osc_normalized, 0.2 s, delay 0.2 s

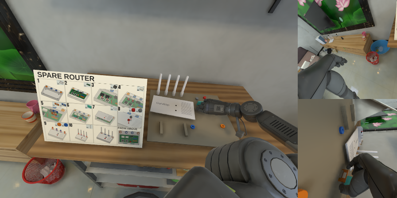R 236 -600 30, 53 -46 -71, 68 74 3, 30, tips 15 15 124, 15 78 126, 6 44 74, -10 40 65, -22 40 59. L 296 418 327, 0 0 -100, -98 -17 0, 96, tips 15 12 123, 21 -106 124, 4 -106 125, -13 -107 122, -28 -104 102. Base. Head -39 40. Camera 109 -54 531, 52 -48 -70, -63 -77 7

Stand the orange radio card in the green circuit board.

[0.009, 0.000, -0.002, 0.138, 0.147, 0.000, 0.39, 0.000, 0.000, 0.000, 0.000, 0.000, 0.000, 0.000, 0.000, 0.000, 0.000, 0.000, 0.000, 0.000, 0.000, 0.000, 0.002, -0.002, 0.000, 0.000, 0.000, 0.000, -1.00, 0.000, 0.000, 0.000, 0.000, 0.000, 0.000, 0.000, 0.000, 0.000, 0.000, 0.000, 0.000, 0.000, 0.000, 0.000, 0.000, 0.000, 0.000, 0.000, 0.000]
